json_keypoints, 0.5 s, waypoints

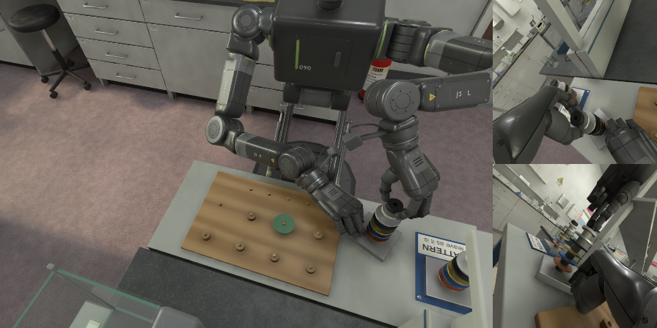R 550 170 824, 39 50 -77, 46 62 64, 0, tips 21 44 80, 17 49 125, 6 43 74, -10 40 66, -22 39 60. L 540 214 956, 0 0 -100, -67 -75 0, 27, tips 15 -25 124, 24 -66 126, 7 -68 126, -10 -40 66, -22 -39 59. Base. Camera 925 40 1513, -58 -21 -78, -28 96 -5
{"right": {"points": [503.4, 109.0, 916.3, 545.3, 163.3, 817.3, 554.6, 175.7, 830.1], "thumb": [21.1, 44.2, 80.4], "index": [17.0, 48.5, 124.7], "middle": [6.1, 43.5, 74.0], "ring": [-10.3, 39.8, 66.0], "little": [-22.1, 39.0, 59.8]}, "left": {"points": [539.6, 214.6, 1075.7, 524.3, 196.5, 955.8, 555.7, 231.7, 955.7], "thumb": [14.7, -24.9, 124.3], "index": [24.0, -66.5, 126.1], "middle": [6.6, -67.8, 125.6], "ring": [-10.1, -40.4, 66.1], "little": [-21.6, -38.9, 59.3]}, "base": [0.0, 0.0, 0.000]}

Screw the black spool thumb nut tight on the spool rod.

{"right": {"points": [504.9, 109.6, 901.3, 545.1, 161.5, 800.3, 554.7, 174.1, 812.6], "thumb": [21.6, 44.0, 79.9], "index": [22.0, 29.4, 115.7], "middle": [6.1, 43.5, 73.9], "ring": [-10.3, 39.9, 65.8], "little": [-22.0, 39.0, 59.8]}, "left": {"points": [540.7, 214.4, 1074.8, 525.2, 210.7, 955.0, 553.8, 218.3, 954.7], "thumb": [16.7, -42.9, 119.3], "index": [22.2, -56.0, 123.4], "middle": [5.6, -59.7, 122.6], "ring": [-10.0, -40.3, 60.8], "little": [-20.1, -39.9, 54.1]}, "base": [-0.1, 0.7, 0.000]}
